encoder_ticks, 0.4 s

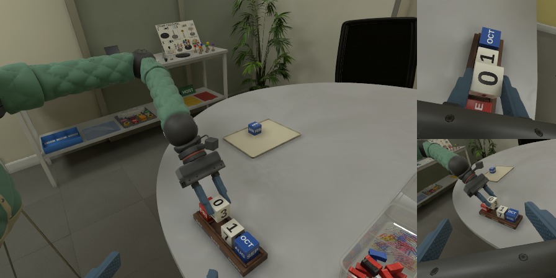R joints 14 40 13 134 -79 75 -24, 578 -274 267, 35 90 -28, 93 -36 1, 110. L joints 86 45 -97 123 -116 41 25, 681 -13 90, 32 -63 -71, -89 -45 0, 39. Torso joints 540. Base. Camera 631 -442 535, 8 86 -51, 99 -13 -7
2203,2502,2196,3567,1145,2904,1771,110,3023,2560,946,3452,729,2513,2331,39,540,0,0,2048

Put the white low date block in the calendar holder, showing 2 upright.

2214,2506,2195,3567,1148,2905,1780,110,3005,2555,931,3443,689,2494,2340,29,532,0,0,2048
